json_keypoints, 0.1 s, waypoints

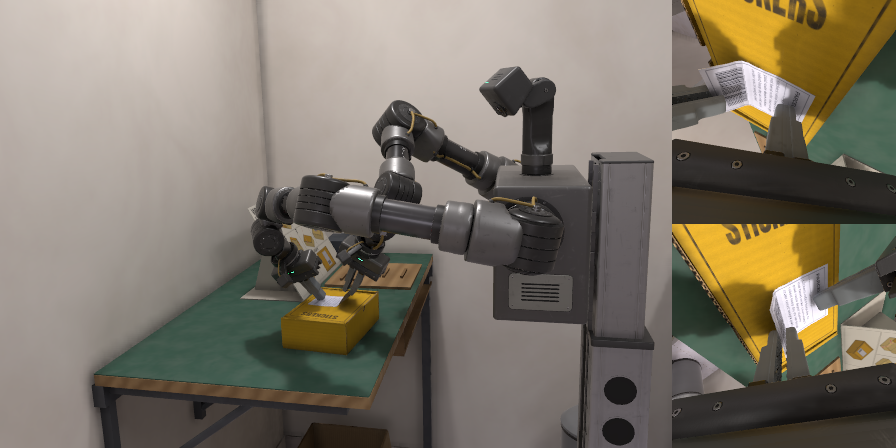R 466 8 111, 42 -30 -85, 87 -11 47, 7. L 545 3 90, -42 -45 -79, 91 -19 -38, 0. Base. Camera 98 1395 553, 27 -94 -20, -96 -27 -4
{"right": {"points": [415.4, 44.5, 213.4, 454.3, 9.6, 104.6, 478.0, 6.6, 117.4]}, "left": {"points": [595.2, 57.4, 184.3, 553.8, 1.6, 86.0, 535.7, 5.3, 93.6]}, "base": [0.0, 0.0, 0.000]}

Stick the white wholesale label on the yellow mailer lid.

{"right": {"points": [413.8, 44.6, 215.4, 450.3, 10.0, 105.3, 478.4, 6.4, 120.5]}, "left": {"points": [595.1, 57.2, 181.6, 554.1, 1.5, 83.0, 535.8, 5.4, 90.5]}, "base": [0.0, 0.0, -0.001]}
